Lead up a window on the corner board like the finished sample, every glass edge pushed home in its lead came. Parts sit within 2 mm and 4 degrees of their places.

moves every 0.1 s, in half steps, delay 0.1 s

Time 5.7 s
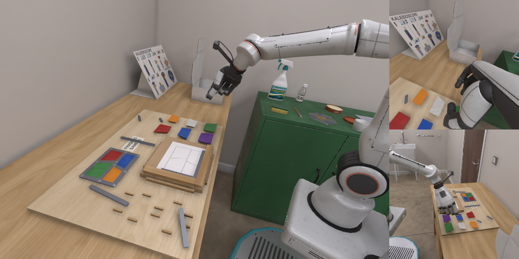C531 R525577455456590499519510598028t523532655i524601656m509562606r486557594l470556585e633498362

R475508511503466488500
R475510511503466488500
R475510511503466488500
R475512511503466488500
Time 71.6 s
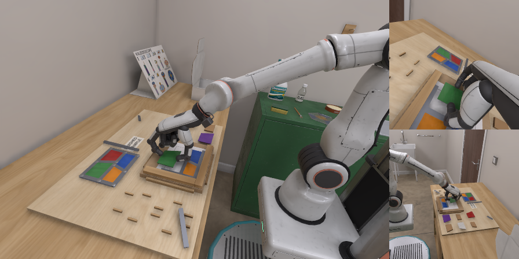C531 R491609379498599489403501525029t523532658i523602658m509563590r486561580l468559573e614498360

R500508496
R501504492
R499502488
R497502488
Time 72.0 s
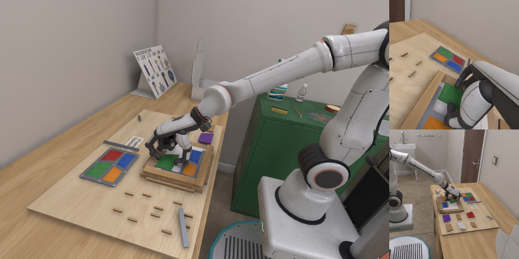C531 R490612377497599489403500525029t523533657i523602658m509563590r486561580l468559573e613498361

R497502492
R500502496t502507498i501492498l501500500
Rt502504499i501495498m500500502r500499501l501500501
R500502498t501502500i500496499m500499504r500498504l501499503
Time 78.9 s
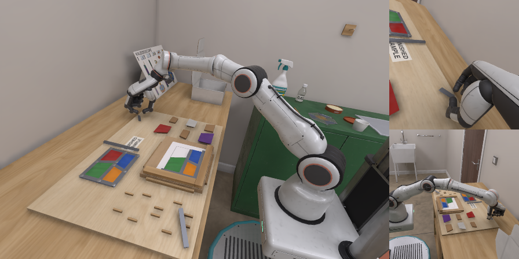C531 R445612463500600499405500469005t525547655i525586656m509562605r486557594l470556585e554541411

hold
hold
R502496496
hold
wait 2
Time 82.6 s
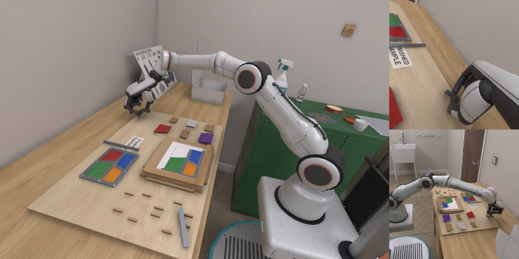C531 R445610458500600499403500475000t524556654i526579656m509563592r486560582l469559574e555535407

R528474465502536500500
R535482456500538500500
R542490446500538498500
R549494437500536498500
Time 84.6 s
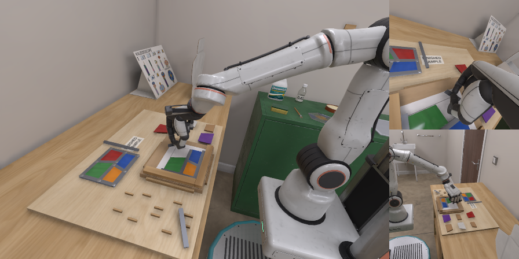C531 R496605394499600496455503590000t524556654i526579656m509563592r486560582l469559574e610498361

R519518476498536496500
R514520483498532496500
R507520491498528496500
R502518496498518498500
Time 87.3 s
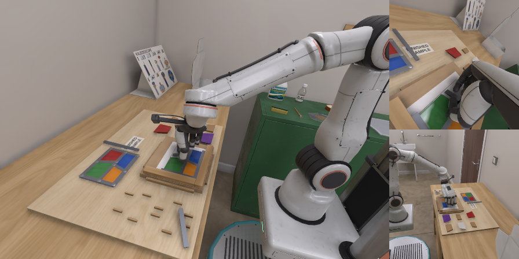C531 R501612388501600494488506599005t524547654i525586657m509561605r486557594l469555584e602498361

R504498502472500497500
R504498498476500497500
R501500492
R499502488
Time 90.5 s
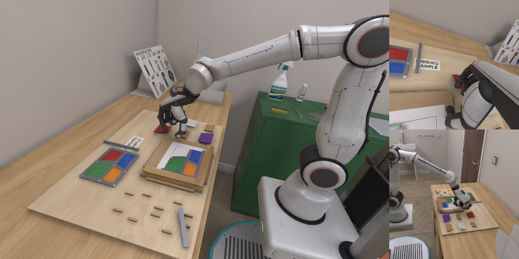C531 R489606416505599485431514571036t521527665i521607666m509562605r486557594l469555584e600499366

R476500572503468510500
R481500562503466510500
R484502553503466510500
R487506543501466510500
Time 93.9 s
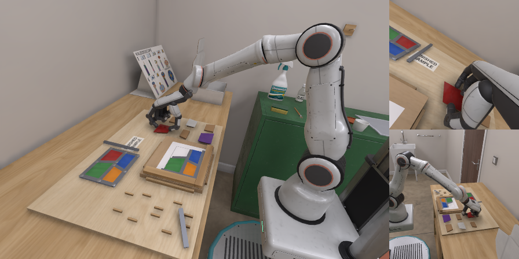C531 R478615436499599487403502523029t523531656i523602657m509562605r486557594l469555584e584505383

Rt499503504i500497501m500500498r500501497l501500498
R502494498m500500496r500500496l501501497
R502488500t499503501m500500496r500500496l501501497
R502482500m500500497r500501497l500501498
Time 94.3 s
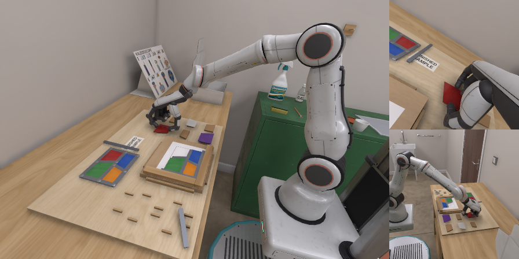C531 R478614436499599487403502524029t523531658i523601658m509562604r486557592l470556583e584505383

R502476500t500504497i501496497m500500497r500501497l500500498
R502474498l500500498
R502476498t501506497i501495498m500501497r500501497l500500498
R500484498m500501497l501501498
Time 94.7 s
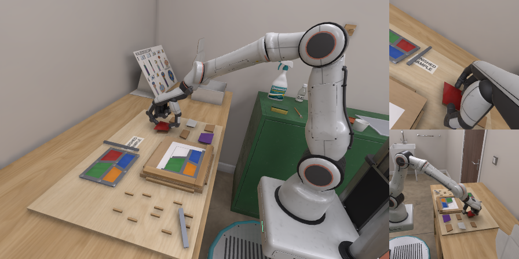C531 R478611436499599488403502523029t522531659i523601657m509562599r486558588l470557580e586504382

R500492500t501507498i501494499r500501498l501501498
Rt501508498i501493498m500500498r500501498
hold
R502498498t500509498i501492498m500500497r499501498l500500498
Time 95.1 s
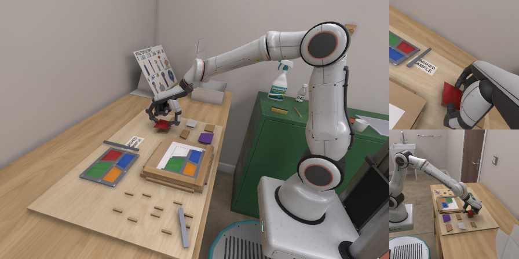C531 R478608436499599487403502523029t523532658i523601657m509563596r486559585l470558577e586504382

R507490489
R513484473t500510497i501491497m500501498r499501497l500501498
R522482448500500502500
R530488427498500502500t501511497i502489497m500501498r500501498l500501498
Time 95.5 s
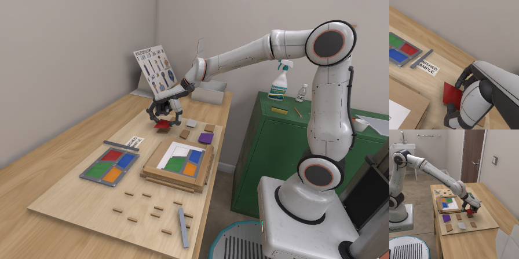C531 R479607433498599487403501524029t523532658i523601658m509563593r485560583l469558575e588503380

R536492410
R539498404
R539500400498498500500t501512496m500500498r500501498
R539504402
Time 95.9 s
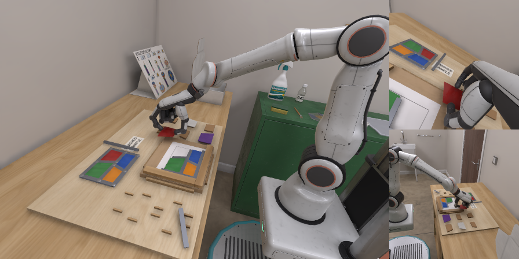C531 R486605416497599487403500524029t523532658i523601658m509564591r486561581l469559573e599499369

R533512417496498502500
R528520435
R519522458
R511520473
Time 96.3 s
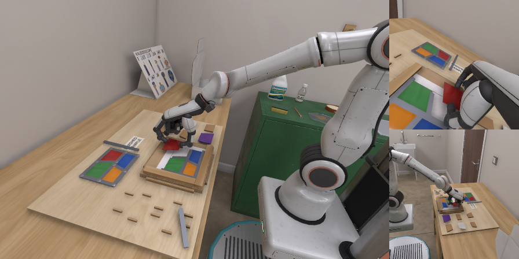C531 R493608398496599486403499523029t523532658i523601658m509564589r486561580l469559573e610498362

R505516489
R502514496
R500506500498500500500
hold
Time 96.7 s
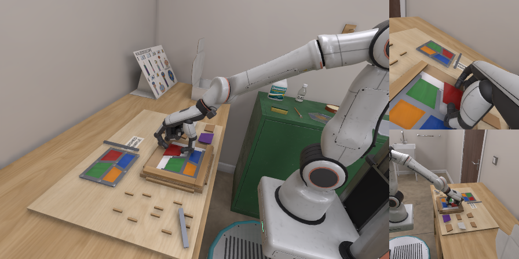C531 R494612394497599485403500523029t523532657i523601658m509564589r486561580l469559573e611498361

hold
Rt501506498i501495498
R500500500t500500501i500499500
R500498500t499499502i499501502
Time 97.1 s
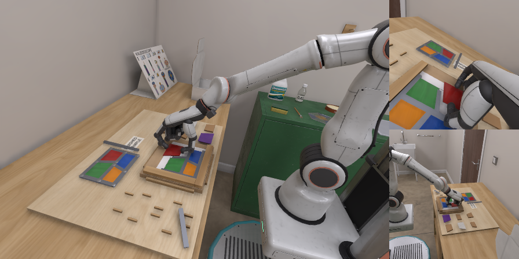C531 R494612394497599485403500523029t523532657i523601658m509564589r486561580l469559573e611498361

R500496500t496498504i499502504
R498494498503500490500
R496494498506498481500
R494494497507498475500t501499501
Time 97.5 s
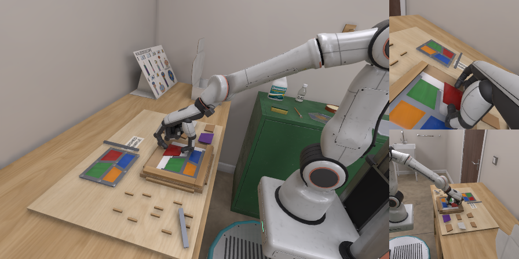C531 R494611393502599486403505523032t519531661i522603662m509564589r486561580l469559573e610498361

R494492497507498475500t503499500
R494494497509500475500
R496494498509500477500t501500500
R504496498506498485500
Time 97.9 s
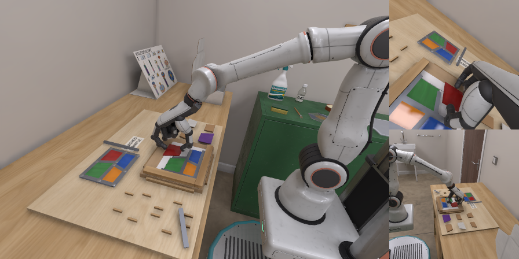C531 R494609393520598492405521523032t522530661i523603662m509564589r486561580l469559573e604498364

R514498498
R521500496
R523500495
R521500494
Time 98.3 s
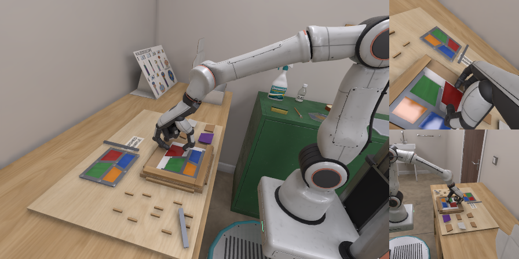C531 R497609393524597494406525523032t522530661i523603662m509564589r486561580l469559573e604498364

R521500496
R516500498
R514500498
R512500497
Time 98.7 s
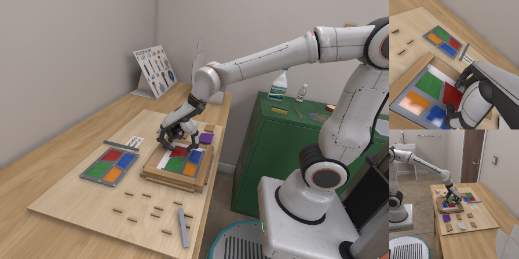C531 R501609392524597494406525523032t522530661i523603662m509564589r486561580l469559573e607498362

R510500497
R508500499
R504498500
R500494500i501499500
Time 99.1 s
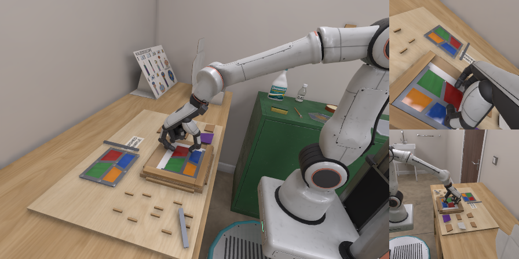C531 R502609391524597494406525523033t522530661i522604662m509564589r486561580l469559573e609498362

R494488501i501498499
R492478503m500499502r501499501l500499501
R494474501t500499499i499500500m500499508r501497504l500497504
R498482500i499501500m500499508r500498504l501496505
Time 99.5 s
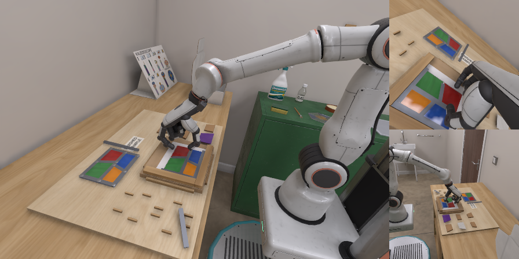C531 R501606392525597494406525523031t522530661i523602661m509563590r486560580l468558573e609498362

R500492500m500500509r499498509l501498507
Ri500501500m500500508
Rm500499506r500500505l501499503
Rm500499504r500500503l501500502
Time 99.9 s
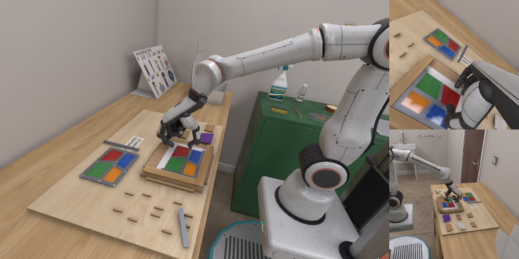C531 R501604392525597494406525523032t522529660i522603661m509562603r486558590l469555581e609498362

Rr500500503l501500503
R503500492500498500500t501505494i501495495r500499503
R504500478502494502500t502511494i502489495
R507502455505488507500t502510496i502490497
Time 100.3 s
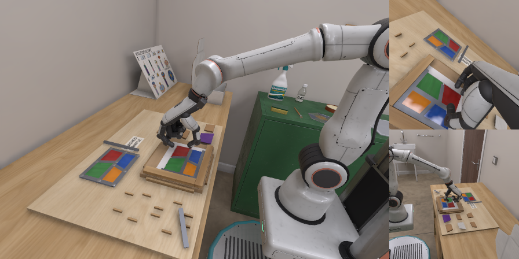C531 R501604391525597494406525522030t523531659i523602660m509561605r486557593l470555584e609498362

R511502425507484509500t501507499i501491499
R515502405505484509500
R516502395503484508500t500503500i500495500
R516502393503482508500t500501500i500496500
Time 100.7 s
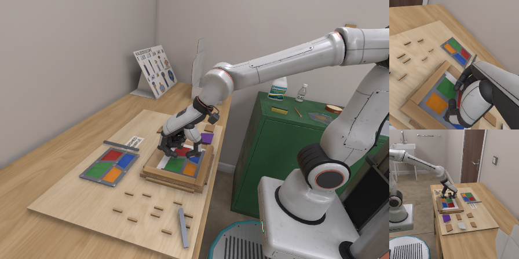C531 R503605374519598502403519512012t524542655i525589656m509561605r486557594l470555584e618498360

R516500395503482508500t500502500
R516498393503484510500t500503500
R514498393501484510500t500504500
R516500395501482508500t500502499i500496499m500500499r500500499l500501500
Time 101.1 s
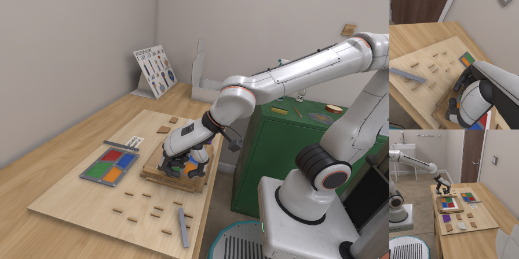C531 R505605355512599508401512502008t524544655i525586656m509561605r486557594l470555584e626499362

R516504395501482508500t500501500i500499500m499500500r499500500
R515508401499484508500t500502499i500498499
R514512411499484508500t500501500i500502500r500500501
R512516429499484508500m500501501
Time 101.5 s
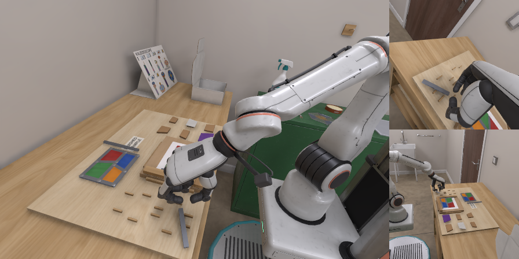C531 R508606333504599512401506489005t524547654i525585656m509561605r485557593l469556584e627500367

R509516455499486508500
R505510476497490506500
hold
hold
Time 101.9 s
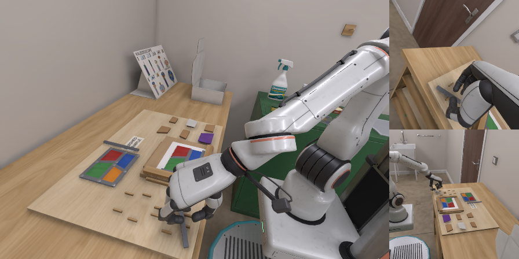C531 R509609322497599513402500479005t524547654i525586656m509562606r486557594l469556584e625499368

hold
hold
hold
R500500504
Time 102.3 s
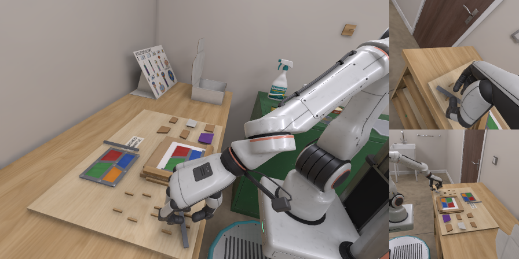C531 R509609322497599512402500479005t524547654i525586656m509562606r486557594l469556584e625499368

hold
R500500502
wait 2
R494508497500500496500
R491518493501500494500
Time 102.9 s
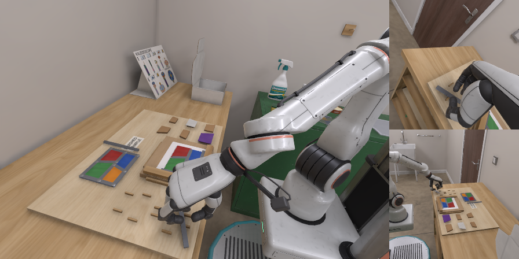C531 R509609322497599512402500479005t524547654i525586656m509562606r486557594l469556584e625499368

R491524493501500494500
R494520495500500496500
R498516498
R500510500
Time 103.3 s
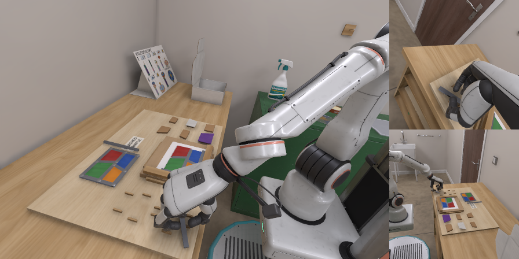C531 R507613321501599513402504479006t524547654i525586656m509562606r486557594l469556584e619498365

R502506502
hold
hold
hold
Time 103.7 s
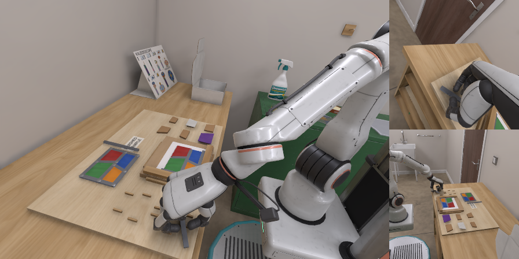C531 R507615320502599513402504479006t524547654i525586656m509562606r486557594l469556584e618498365

Rt500505500i500496500
hold
Ri500496500
Rt500503500i500495500
hold
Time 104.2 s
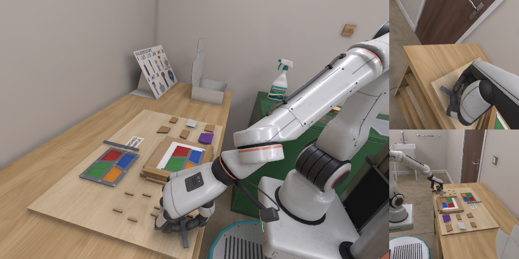C531 R507615320501599513402504479000t524552654i526583657m509562606r486557594l469556584e618498365

Rt500503500i501495500
Rt500499500i500499500
Rt500501499i500497498m500500497r500501497l501500498
R500496502t500502498m500499495r500500496l501501496
R500490502t501504498i501496498r500500496
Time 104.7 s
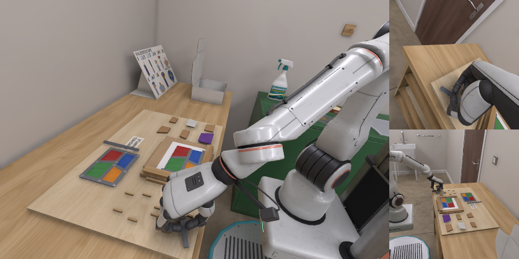C531 R507615320501599513402504479000t524553654i526580657m509562605r486557593l470556584e618498365

R502484500t500502499m500500495r500500496l501501496
R502482500m500500495r500500496l500501497
R502478502m500500496r500501496l500501497
R500476502t500503499m500500496r500501496l500501497
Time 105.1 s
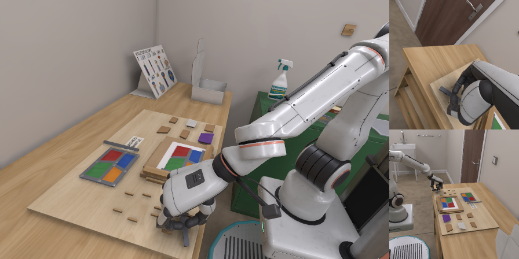C531 R507613320501599513402504479000t525554654i527578656m509562599r486557588l470557579e619498365

R500480502m500501496r500501496l500501497
hold
Rm500501498r499502498
hold
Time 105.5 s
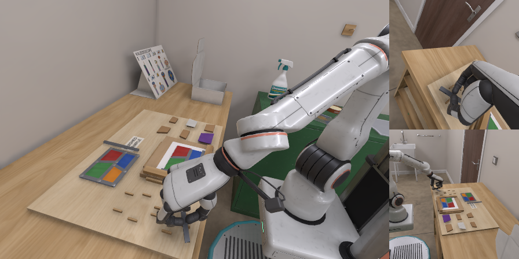C531 R507609320501599513402504479000t524555654i527578656m509562593r486558583l469559575e621499366

hold
R502490504498512500500
R501482510498524500500
R500480518498530500500
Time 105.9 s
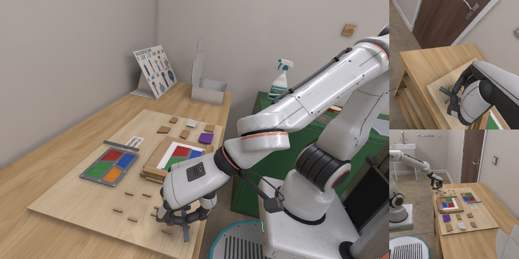C531 R507608321502599512401504485000t524555654i527578656m509563592r485560582l469559575e621499366

R501486526498534498500
R500492536498536498500
R501496544498538500500
R502498555500538500500
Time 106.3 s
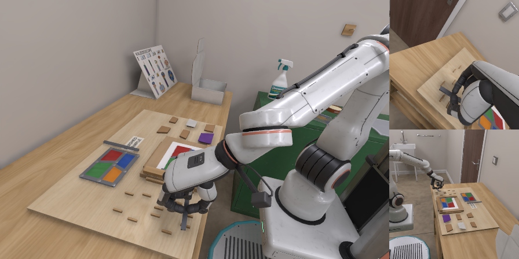C531 R507605327506599509401505511000t524555654i527578656m509563592r485560582l469559575e622499367

R503498563500536500500
R502498573500536500500
R503500583500538500500
R502500585500538500500
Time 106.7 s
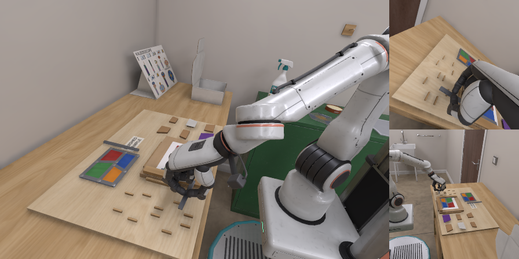C531 R508605340507600505407505538000t524555654i527578656m509563592r485560582l469559575e623499367

R503500583500538500500
R505500583500538500500
R504500585500538502500
R504500585502538502500
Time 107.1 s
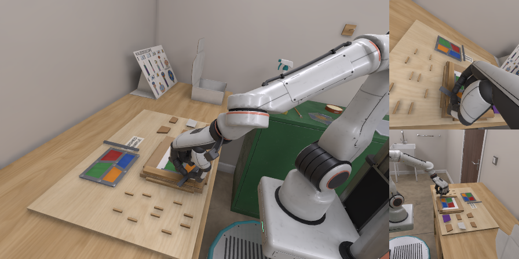C531 R509605358508600501422506562000t524555654i527578656m509563592r485560582l469559575e625499365

R505500583502536500500
R504500585502536500500
R505500583502538500500
R503500581502538502500
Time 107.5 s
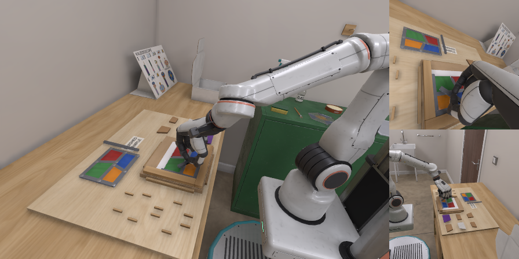C531 R509605373507600498439506579000t524555654i527578656m509563592r485560582l469559575e624499363

R503500577502538502500
R504500571502538500500
R503500565502536500500
R503500559502538502500
